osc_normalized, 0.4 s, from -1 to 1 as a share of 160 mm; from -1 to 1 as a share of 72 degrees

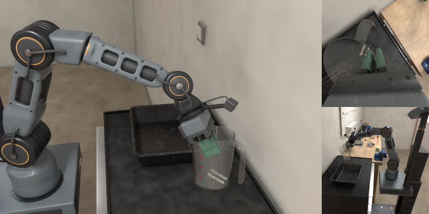R 559 -190 194, 42 -39 -82, -45 -87 18, 10. Camera 323 -726 662, 16 84 -51, 98 -19 0

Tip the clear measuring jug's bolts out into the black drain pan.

[0.004, 0.270, 0.075, -0.208, 0.028, 0.120, 1.00]
